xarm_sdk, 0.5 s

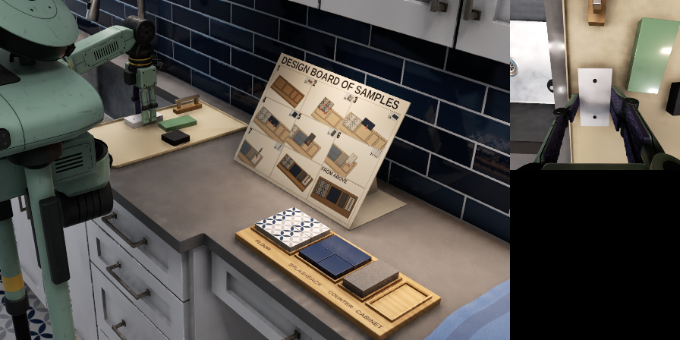R 622 415 945, 0 0 -100, 4 -100 0, 49. Base. Camera -259 -1144 1681, 57 68 -46, 77 -63 3
arm.set_servo_cartesian([621.6, 414.9, 945.5, -179.8, -0.1, 2.0])
arm.set_gripper_position(348)
base.move(0.0, 0.0, 0.0)

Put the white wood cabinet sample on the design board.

arm.set_servo_cartesian([621.6, 408.7, 972.3, -179.8, -0.2, 2.0])
arm.set_gripper_position(279)
base.move(-0.1, 0.2, 0.0)
